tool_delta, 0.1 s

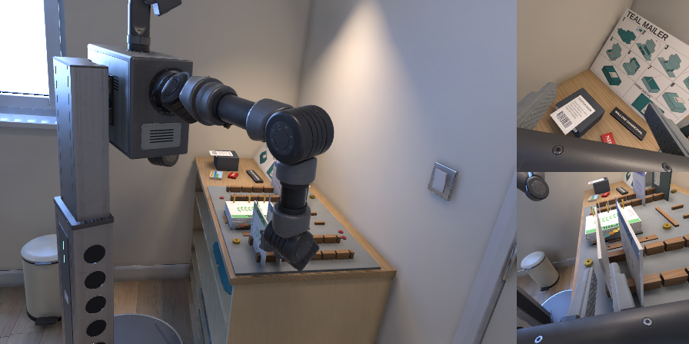R 99 513 958, -23 32 92, 97 0 24, 18. L -141 332 1769, 54 49 69, 79 -2 -61, 110. Base. Camera 652, 4 33 94, 99 -12 0

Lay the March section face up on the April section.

R497500529501498499500 L500500500 B500500500
